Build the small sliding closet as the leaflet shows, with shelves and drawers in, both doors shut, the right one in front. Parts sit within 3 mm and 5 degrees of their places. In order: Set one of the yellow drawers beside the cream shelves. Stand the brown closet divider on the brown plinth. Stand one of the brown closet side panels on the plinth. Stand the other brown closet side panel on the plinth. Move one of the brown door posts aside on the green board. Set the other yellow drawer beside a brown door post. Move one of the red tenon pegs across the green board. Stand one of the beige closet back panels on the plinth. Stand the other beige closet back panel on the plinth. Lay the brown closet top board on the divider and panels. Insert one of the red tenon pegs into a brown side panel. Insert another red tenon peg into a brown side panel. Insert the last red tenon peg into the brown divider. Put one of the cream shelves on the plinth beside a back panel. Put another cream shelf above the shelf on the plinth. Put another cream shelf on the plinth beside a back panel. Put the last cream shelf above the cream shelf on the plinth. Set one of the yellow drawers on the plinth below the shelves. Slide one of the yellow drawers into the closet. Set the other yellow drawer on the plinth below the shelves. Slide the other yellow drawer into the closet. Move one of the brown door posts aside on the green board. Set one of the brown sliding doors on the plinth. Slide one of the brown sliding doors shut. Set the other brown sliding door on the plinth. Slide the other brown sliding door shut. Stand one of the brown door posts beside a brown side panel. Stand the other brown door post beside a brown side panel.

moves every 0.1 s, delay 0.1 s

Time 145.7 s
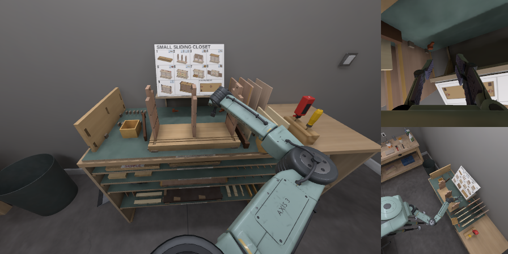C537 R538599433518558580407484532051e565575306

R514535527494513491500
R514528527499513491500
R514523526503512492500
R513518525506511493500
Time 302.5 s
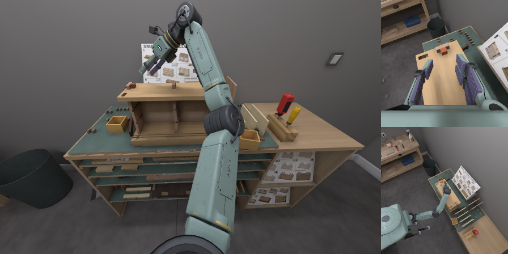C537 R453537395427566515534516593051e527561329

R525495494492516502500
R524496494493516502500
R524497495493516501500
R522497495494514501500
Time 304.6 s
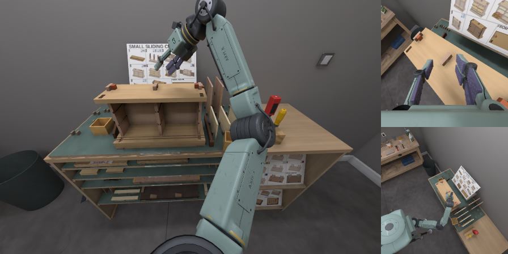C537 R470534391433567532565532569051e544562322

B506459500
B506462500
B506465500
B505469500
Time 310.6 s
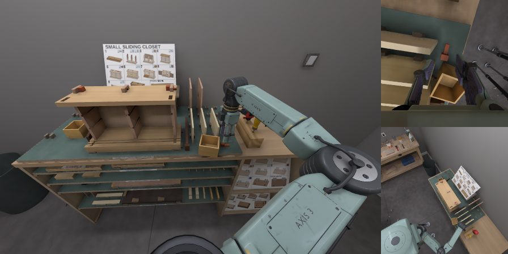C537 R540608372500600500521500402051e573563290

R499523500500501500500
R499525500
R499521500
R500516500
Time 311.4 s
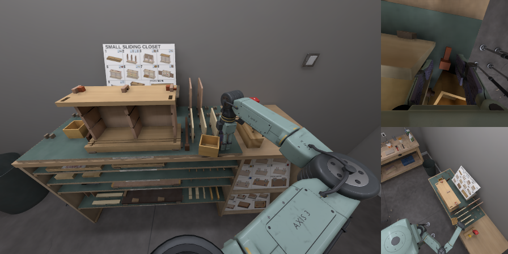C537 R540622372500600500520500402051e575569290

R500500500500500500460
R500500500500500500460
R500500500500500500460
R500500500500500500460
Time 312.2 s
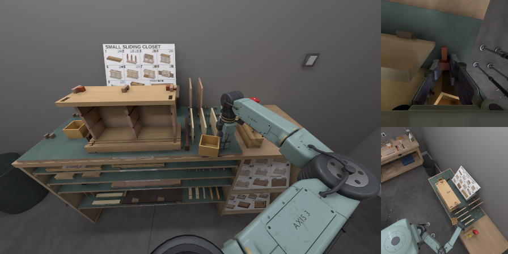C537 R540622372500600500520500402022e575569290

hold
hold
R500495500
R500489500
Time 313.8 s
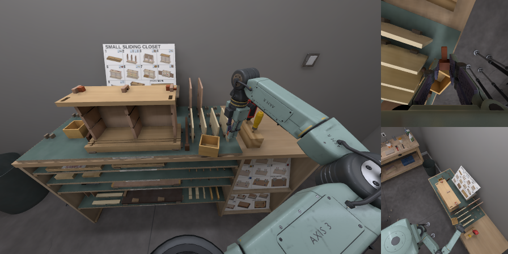C537 R546601362498600503545503411021e578560278

R515515474502481502500
R515516475501481501500
R516516475501482501500
R514514477501482501500
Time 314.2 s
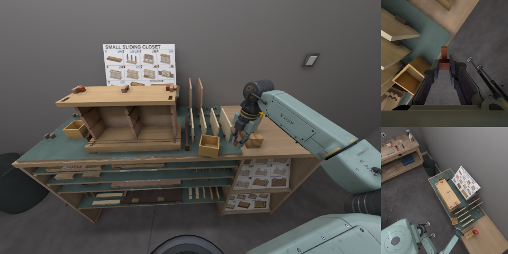C537 R552607351495600505567507426021e583566265

R510507485501481501500
R504500498501481500500
R495497513500482498500e496493515
R489498523499482497500e491481526
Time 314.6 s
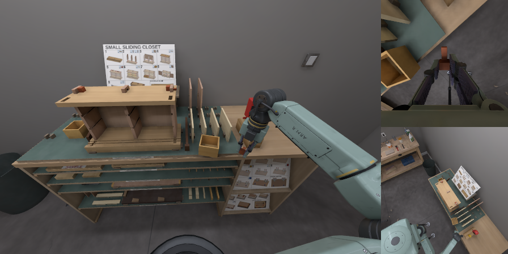C537 R555609349493600505583508445021e584569263

R490506528499482496500e490487531
R494516529499482496500e492500530
R496521528499484496500
R496520524499486497500
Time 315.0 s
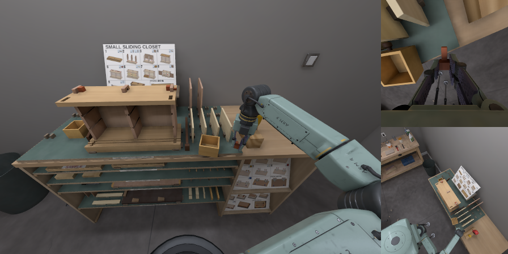C537 R551613361498600500596502471021e580566276

R497516515500491498500
R499512505
R501506501
R500501500500500500500
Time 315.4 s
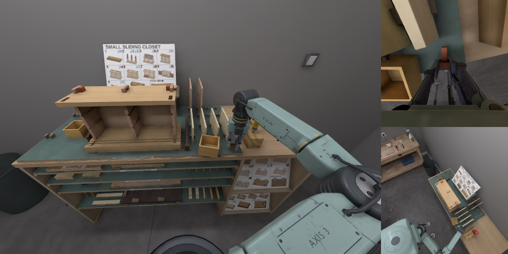C537 R550619365500600500598500478021e579569280

R500500500
hold
hold
hold
hold
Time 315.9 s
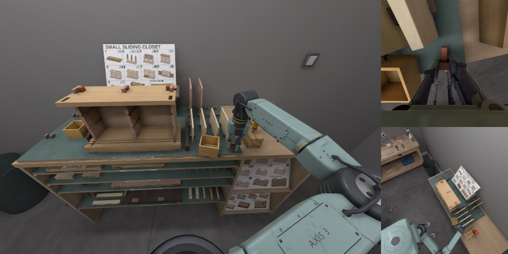C537 R550619365500600500598500478021e579569280

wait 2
R501500500
R501500500499500499500
R500501500498501498500
R500503500498501497500
R500504500
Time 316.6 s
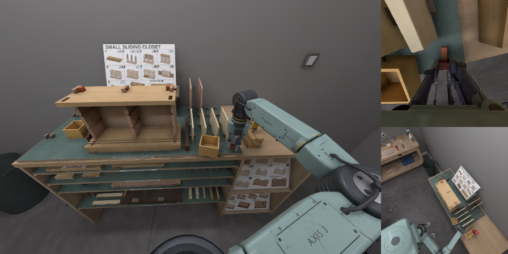C537 R551619365503600498597497478021e578568281

R500505500499500499500
R500505500
R500506500
R500505500
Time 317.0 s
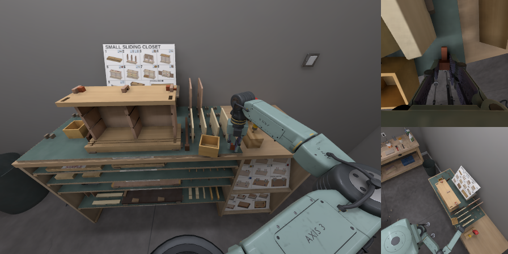C537 R550622365503600497597496478021e578569282

R500505500
R500504500
R500500500
hold
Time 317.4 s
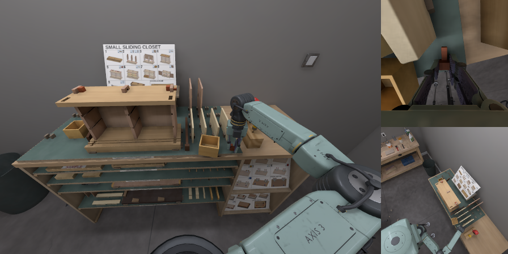C537 R551622365503600497597496478021e578569282

hold
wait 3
R500500500500500500525
hold
hold
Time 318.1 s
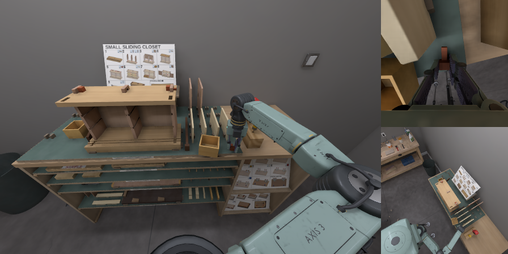C537 R551622365503600497597496478029e578569282

hold
hold
hold
R499500500
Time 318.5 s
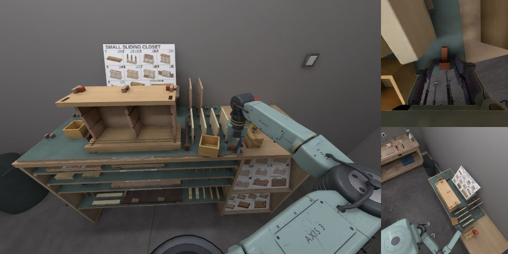C537 R550622365503600497597496478046e578569282

hold
hold
hold
R500492500
R500483501500500500497
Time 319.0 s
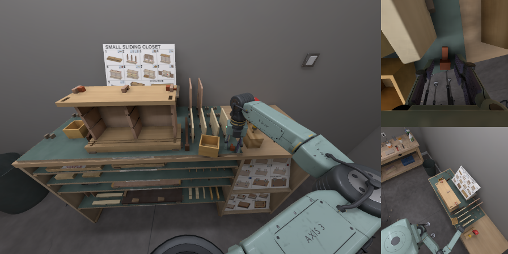C537 R550622365503600497597496478046e578568282

R500474500502500500500
R500472497504500501500
R502478491510500501500
R504490487515499500500
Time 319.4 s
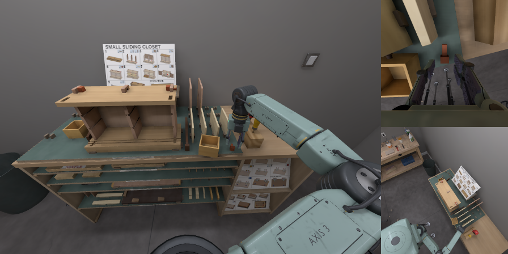C537 R550611365503600502597498478043e579564277

R505498484518499500500
R504500483519499500500
R503498483520499500500
R502496485519499499500
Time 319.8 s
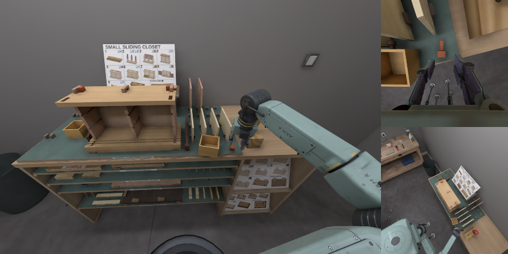C537 R552610357503595532598504479043e585570256

R495494490519500496500
R489494496517501494500
R488496499513501494500
R491499500510501495500
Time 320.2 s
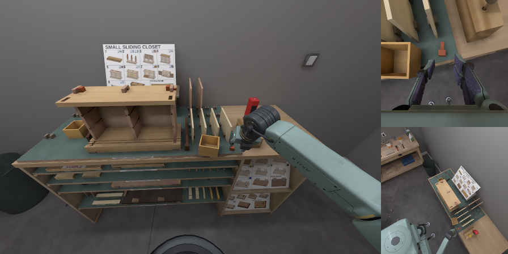C537 R549608354509585552598502480043e586574244

hold
R499501500
R500501500500500500500
hold
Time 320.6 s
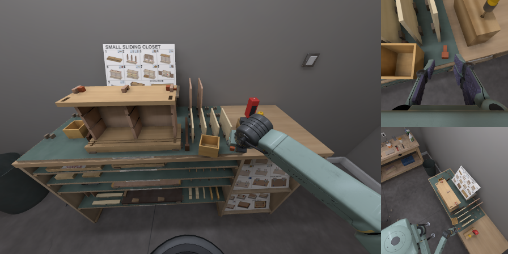C537 R548608354512581558598500479043e586575243

hold
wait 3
R502506504
R503513509
R504520514500501500500
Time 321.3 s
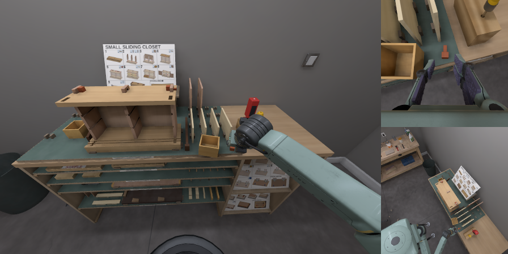C537 R548609355512581558598500479043e586576244

R504522516
R504520514
R503515510
R501509506
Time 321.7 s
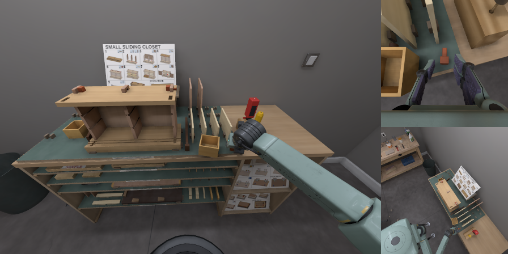C537 R550619362513581557598500478043e587580249

R501505504
hold
R500501501
R499500500500500500460
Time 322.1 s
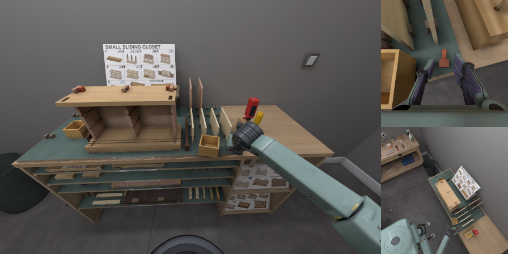C537 R550620363513581557598500478043e587581249

R500500500500500500460
R500500500500500500460
R500500500500500500461
hold
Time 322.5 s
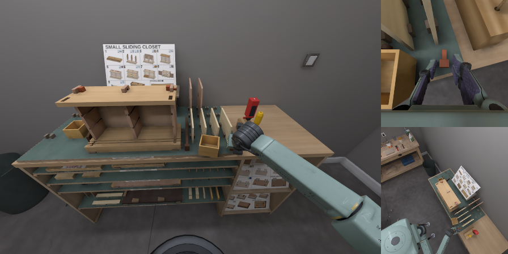C537 R550620363513581557598500478027e587581250

hold
hold
hold
hold
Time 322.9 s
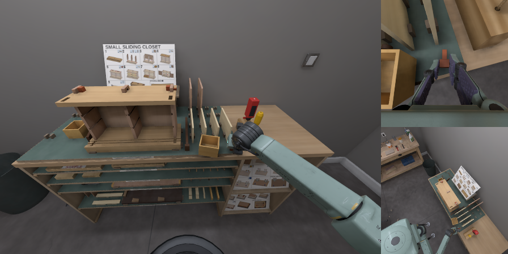C537 R550620363513581557598500478021e587581250

hold
R498491495500499500500
R495479490500498500500
R489465490500492502500
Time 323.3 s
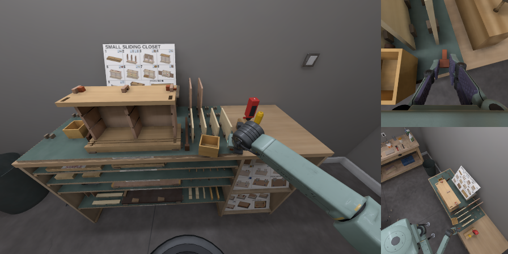C537 R549616361512581558598500479021e587579248

R483456493501486504500
R479451495501483505500
R477449497502481505500
R475451499502481504500
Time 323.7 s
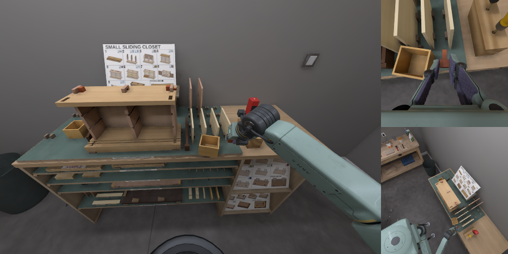C537 R541596358494580560600506502021e586575246

R474452501502481504500
R472453504502481504500
R470455508502480504500
R468459512503481504500
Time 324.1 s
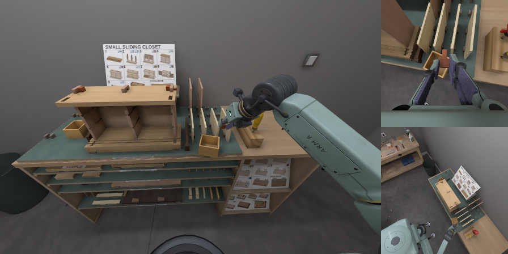C537 R529576360473578557595511530021e585571255

R466461515503481504500
R464461516503481503500
R464463516503482503500
R462463516504481503500
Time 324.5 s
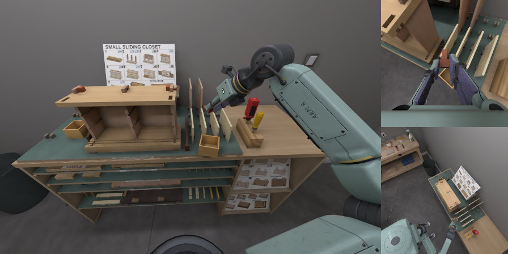C537 R512558367453573549580513558021e581566272

R462467514504482502500
R460468512504482502500
R457469511504481502500
R456471510504481502500
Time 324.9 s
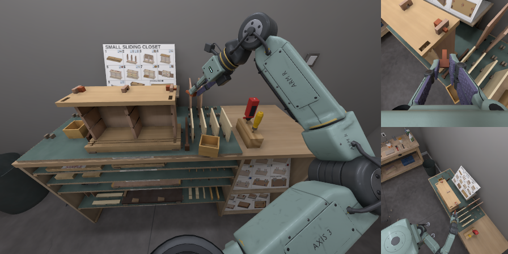C537 R497546371440570539564512576021e572561290

R456476509503482501500
R455482510503482500500
R455489512503482498500
R454496515503482497500
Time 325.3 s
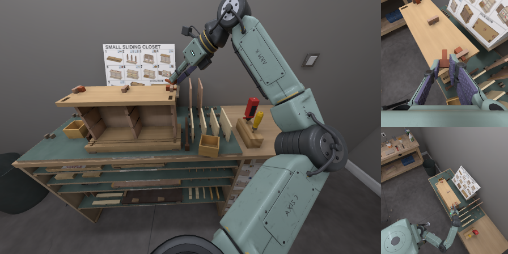C537 R478537375432569524540508591021e558555306

R455503516502483495500
R454510519502483494500
R453514520502483493500
R455517520502484492500
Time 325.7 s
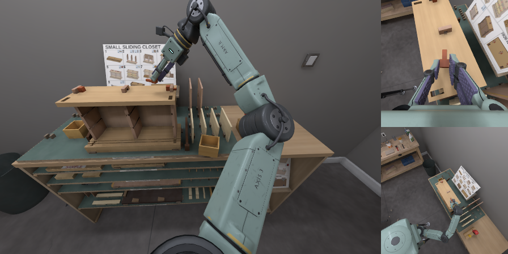C537 R459541383434575508516504599021e539552319

R456517519503485492500
R462515516503487494500
R471513512502491495500
R484510507501496497500
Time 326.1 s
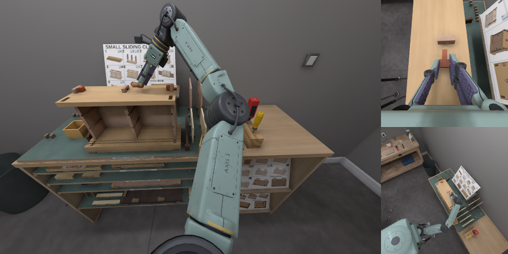C537 R442548390441581497496501600021e518549327

R490508503
R496506501
R498504500
hold
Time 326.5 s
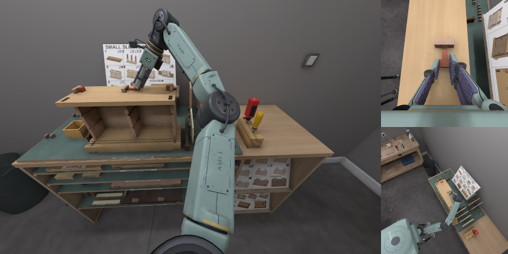C537 R440550390441581497496500600021e516550328

hold
R500500500
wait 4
R499500500500499500500
R498500500500499501500
R496500500
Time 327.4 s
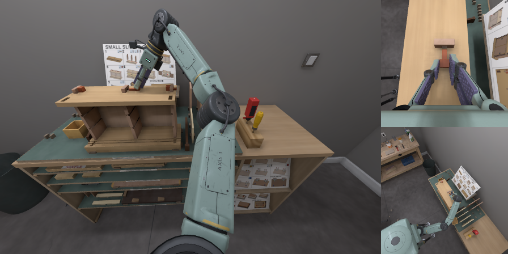C537 R439550390441581497495500600021e516550328

R495501500500500502500
R494501499
R494500499
R494500500
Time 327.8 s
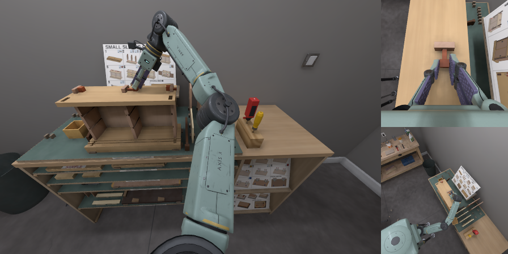C537 R437550390440580497495500600021e515551329

R494500500
R494500500
R494500500
R494500500
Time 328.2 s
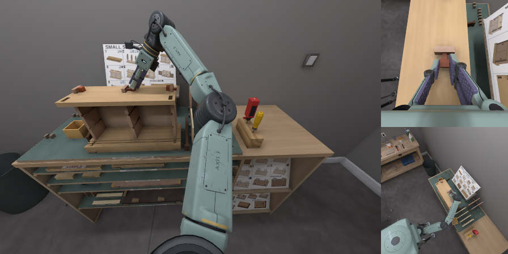C537 R435550390440580497495500600021e513551329

R494500500
R494500499
R494500499
R494500500
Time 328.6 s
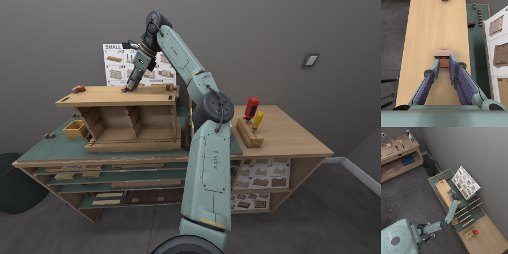C537 R432550390440580497495500600021e512551329

R496500500
R497500500
hold
hold
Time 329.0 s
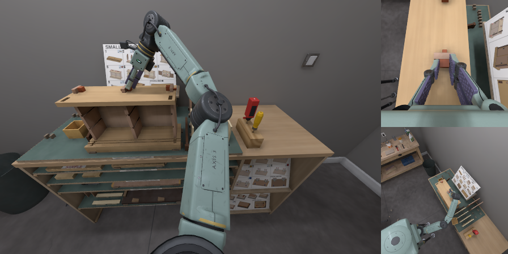C537 R431550390440580497495500600021e511550329

R500500500501500500515
hold
R500500500500500500500
hold
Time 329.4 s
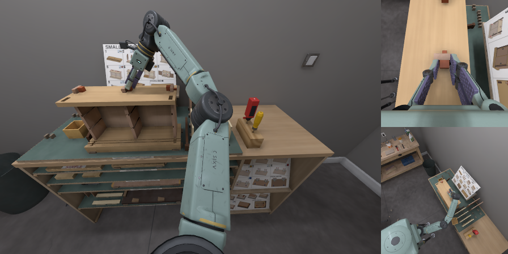C537 R431550390440580497495500600032e511550329

hold
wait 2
R502495500
R506489500
R512481500
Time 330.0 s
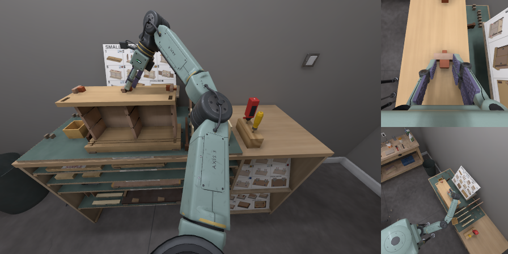C537 R431549390440580497495500600036e511549329

R516476499499502501496
R521478497497505503500
R525484495496508505500
R528490494496510507500
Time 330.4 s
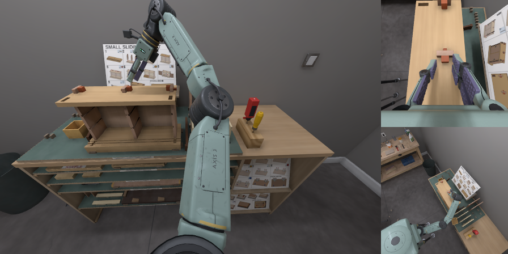C537 R440540389437577499501503600032e515546326

R525494493496509507500
R518496494496507505500
R510498497497504503500
R504499499
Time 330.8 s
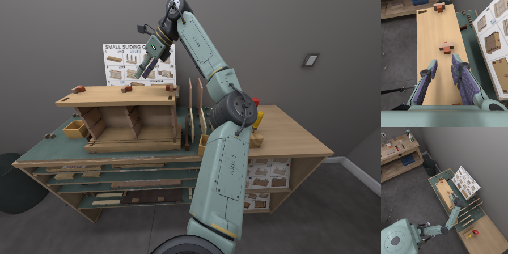C537 R448538386431572502512508599032e527549324

hold
R500500499500500500500
hold
R500500500
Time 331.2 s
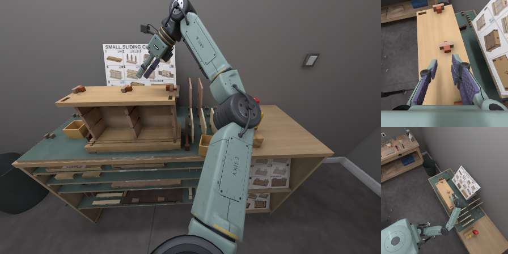C537 R449538386431572502512509599032e528549324

hold
hold
B500498500
B499493500
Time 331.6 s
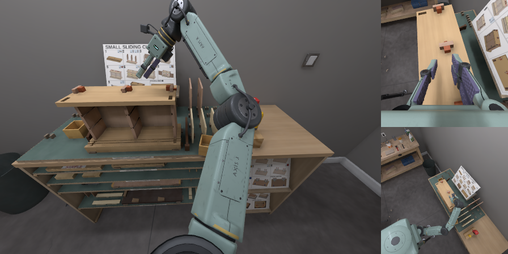C537 R449538386431572502512509599032e528549324

B497486500
B495479500
B493472500
B492467500
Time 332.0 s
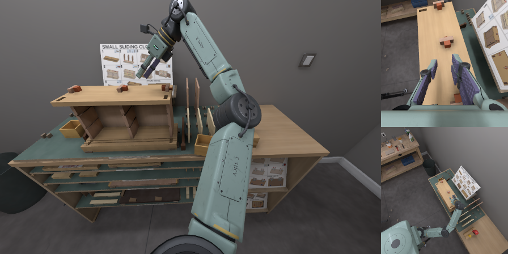C537 R449538386431572502512509599032e526549324

B492463499
B491460499
B491460500
B491459500
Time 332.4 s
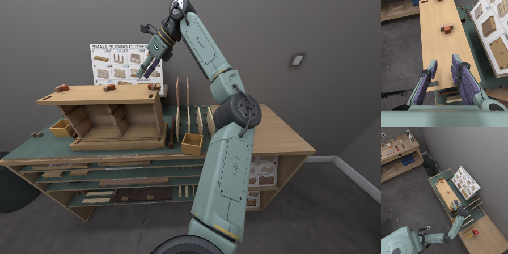C537 R449538386431572502512509599032e528549324

B491462500
B492466500
B493469500
B495475499
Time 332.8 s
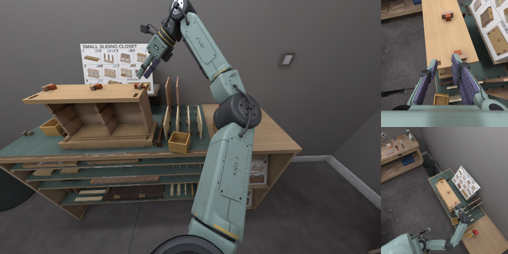C537 R449537386431572502512509599032e526549324

B496482500
B498490500
hold
hold
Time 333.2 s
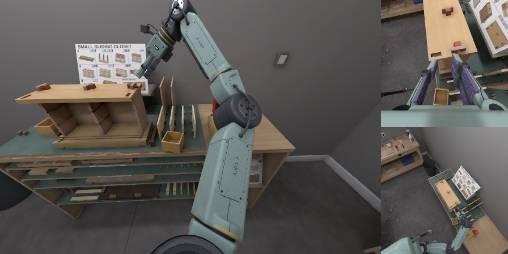C537 R449537386431572502512509599032e527549324

R502506501499502499500 B500500500
R507512502498504498500
R515521505495508497500
R519530508493512495500
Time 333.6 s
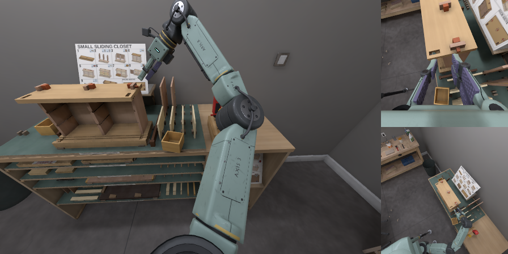C537 R451542387433574504518512598032e531551323

R520537509492515494500
R519536509493515494500
R515534509492515494500
R510531510492516494500
